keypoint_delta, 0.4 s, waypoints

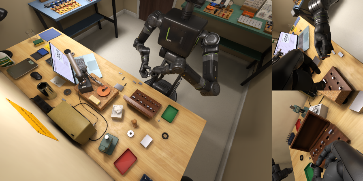R 136 765 620, 57 7 -82, -68 59 -43, 0, tips 17 35 107, 19 55 108, 7 45 65, -10 42 57, -22 41 52. L 172 713 559, -18 97 -16, 68 0 -73, 9, tips 15 -30 125, 15 -64 125, 6 -44 74, -9 -40 66, -21 -39 60. Base. Camera 1712, 4 84 54, 100 -4 0

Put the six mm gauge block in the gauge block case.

R505507453528496525521490512t501505498i501496498m500500499r500501499l500501500 L499501500504499497498499503t500500500i500500500m500500500r500500500l500500500 B500500500
